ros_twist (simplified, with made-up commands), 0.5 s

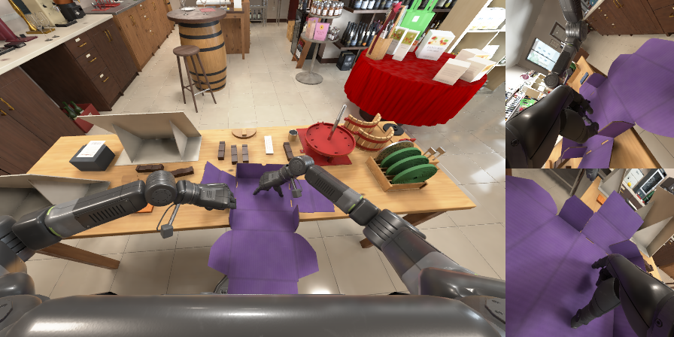R 438 -65 812, 1 1 -100, 8 100 1, 74, tips 16 -15 122, 15 105 124, 7 43 74, -10 40 66, -21 39 60. L 316 87 936, 24 -21 -95, 4 98 -21, 9, tips 16 -30 123, 16 -64 125, 6 -44 73, -10 -41 65, -21 -39 59. Base. Head 0 52. Camera 64 1 1465, 62 0 -78, 0 -100 0

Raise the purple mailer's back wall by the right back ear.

right_twist: {linear: {x: 0.000, y: 0.000, z: 0.000}, angular: {x: 0.00, y: 0.00, z: 0.00}}
right_gripper: {position: 0.059}
right_thumb: {thumb_x: -0.002, thumb_y: 0.006, thumb_z: 0.002}
right_index: {index_x: 0.000, index_y: 0.000, index_z: 0.000}
right_middle: {middle_x: 0.000, middle_y: 0.000, middle_z: 0.000}
right_ring: {ring_x: 0.000, ring_y: 0.000, ring_z: 0.000}
right_little: {little_x: 0.000, little_y: 0.000, little_z: 0.000}
left_twist: {linear: {x: 0.000, y: -0.001, z: -0.071}, angular: {x: 0.00, y: 0.00, z: 0.00}}
left_gripper: {position: 0.014}
left_thumb: {thumb_x: -0.002, thumb_y: 0.008, thumb_z: 0.003}
left_index: {index_x: -0.002, index_y: -0.008, index_z: 0.003}
left_middle: {middle_x: 0.000, middle_y: 0.000, middle_z: 0.003}
left_ring: {ring_x: 0.000, ring_y: 0.000, ring_z: 0.004}
left_little: {little_x: -0.001, little_y: 0.000, little_z: 0.002}
cmd_vel: {linear: {x: 0.000, y: 0.000}, angular: {z: 0.000}}
head: {pan: 0.00, tilt: 0.00}
